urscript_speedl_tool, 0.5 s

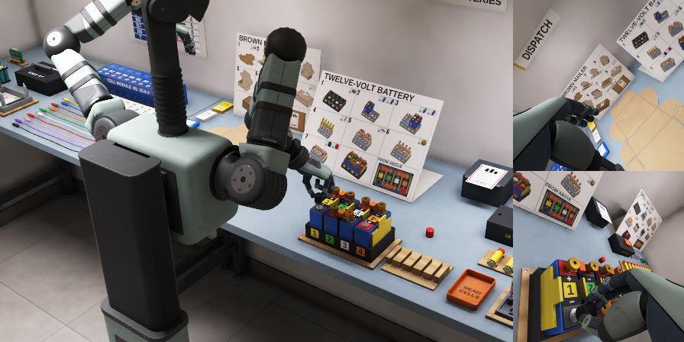R 107 945 1509, 0 100 0, 100 0 2, 14, tips 14 25 104, 20 51 105, 6 52 105, -9 36 47. L -256 687 1870, 0 100 0, -63 0 -78, 81, tips 13 10 103, 18 -89 104, 3 -89 105, -11 -90 102. Base. Camera 1087, -3 50 87, 100 6 0

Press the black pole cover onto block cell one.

speedl(in_tool([0.000, 0.000, -0.002, 0.00, 0.00, 0.00]), a=5) # right
rq_move(254) # right
set_thumb([0.000, 0.000, 0.000]) # right
set_index([0.000, 0.000, 0.000]) # right
set_middle([0.000, 0.000, 0.000]) # right
set_ring([0.000, 0.000, 0.000]) # right
speedl(in_tool([0.000, 0.001, 0.000, 0.00, 0.00, 0.00]), a=5) # left
rq_move(0) # left
set_thumb([0.000, 0.000, 0.000]) # left
set_index([0.000, 0.000, 0.000]) # left
set_middle([0.000, 0.000, 0.000]) # left
set_ring([0.000, 0.000, 0.000]) # left
set_base([0.000, 0.000, 0.000])
